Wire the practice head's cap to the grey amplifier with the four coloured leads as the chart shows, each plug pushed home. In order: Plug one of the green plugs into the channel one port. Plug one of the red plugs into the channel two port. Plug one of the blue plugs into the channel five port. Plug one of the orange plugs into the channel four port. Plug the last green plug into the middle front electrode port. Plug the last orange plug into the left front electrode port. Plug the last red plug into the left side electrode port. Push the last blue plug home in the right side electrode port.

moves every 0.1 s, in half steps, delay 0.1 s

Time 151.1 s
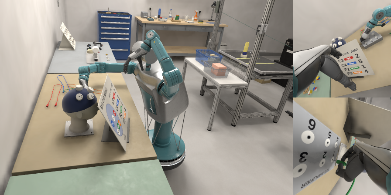C526 R401679583451565442580507440002t518534607i519556608m506545563e418658691 L491616576500600500587500549096t515512623i521394624m504394625e545609538

R500508500
hold
hold
hold
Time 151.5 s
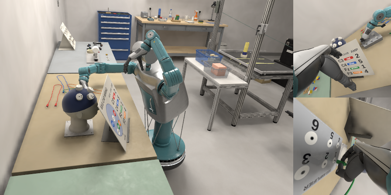C526 R401680583451565442580507440002t518534607i519557608m506545563e418659692 L491616576500600500587500549096t515512623i521394624m504394625e545609538

hold
R500504500t501505498i501494496
R500508500503500499500t502507497i502492495
R499510502t502509496i502491494
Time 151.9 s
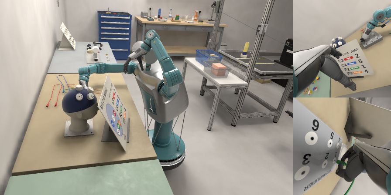C526 R402680583451565442580507440002t518534606i519556607m506545563e418659692 L491616576500600500587500549096t515512623i521394624m504394625e545609538

R497510501t502510495i502489493
R496510502t502512494i502488492
R496510502500500500500t502513494i502486491
Rt502514493i502485490
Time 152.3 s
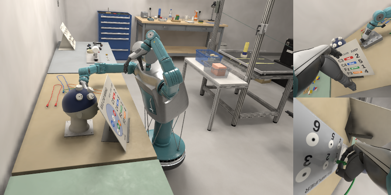C526 R402681583451566442580507440001t518534606i520557607m506545563e418659691 L491616576500600500587500549096t515512623i521394624m504394625e545609538

hold
hold
hold
hold
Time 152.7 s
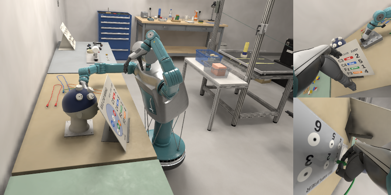C526 R402681583451565442580507440001t518535606i519556607m506545563e418660692 L491616576500600500587500549096t515512623i521394624m504394625e545609538

hold
R497506498506500497500e500488491
R497508498511500493500
R498510499
R498514503
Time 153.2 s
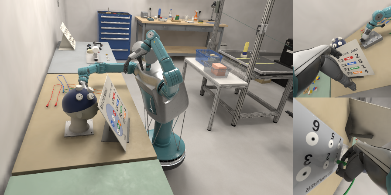C526 R402682583453569445580507441001t518535606i519556607m506545563e418658690 L491616576500600500587500549096t515512623i521394624m504394625e545609538

R498518503
R496520502
R496522502
R496522502
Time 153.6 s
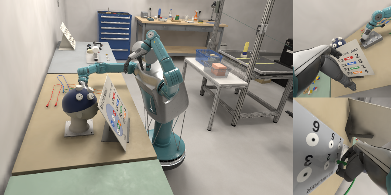C526 R402682583454569445580506441001t518535606i519557607m506545563e418658690 L491615576500600500587500549096t515512623i521394624m504394625e545609538

R497522505500500500500
R497522505
R497522505
hold
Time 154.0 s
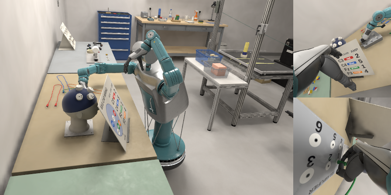C526 R402683583454569444580506441001t517535606i518557608m506545563e418659691 L491616576500600500587500549096t515512623i521394624m504394625e545609538

R498512503
R497506501504500500500
hold
R497506501503500499500
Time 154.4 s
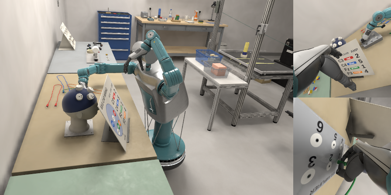C526 R402684583454569445580507441001t517535606i518557608m506545563e418659690 L491616576500600500587500549096t515512623i521394624m504394625e545609538

hold
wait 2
R499500502500500500500
R499494502
hold
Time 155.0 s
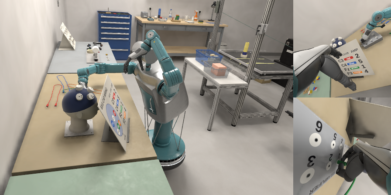C526 R402684583454570445580506441001t517535606i518557608m506545563e418659690 L491616576500600500587500549096t515512623i521394624m504394625e545609538

R500494500
hold
hold
hold
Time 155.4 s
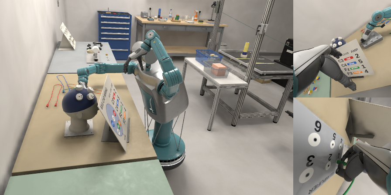C526 R402683583454570445580506441001t519535606i518556608m506545563e418658690 L491616576500600500587500549096t515512623i521394624m504394625e545609538

hold
hold
R499498502t501507497i502492495
R503500506t499500500i500499500
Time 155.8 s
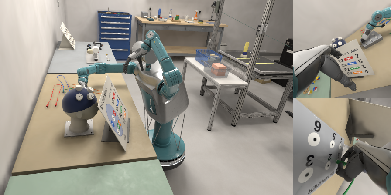C526 R401683583454570445580506441001t519535606i518556608m506545563e418658690 L491616576500600500587500549096t515512623i521394624m504394625e545609538

R523490529t500499500i500501500
R542478552501498498500t500498500i500502499
R543456554t500496501i499506500m500499502e496474555
R534446542t499492501i499511500m500499505
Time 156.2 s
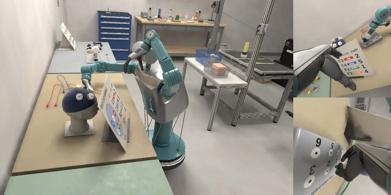C526 R407679590455570445581506441003t519533606i519558608m506545563e417657696 L491615576500600500587500549096t515512623i521394624m504394625e545609538

R519462523t498492499i498510500m500500506
R507488508t499494499i499507500m500500506
Rm500500506
Rm500499505
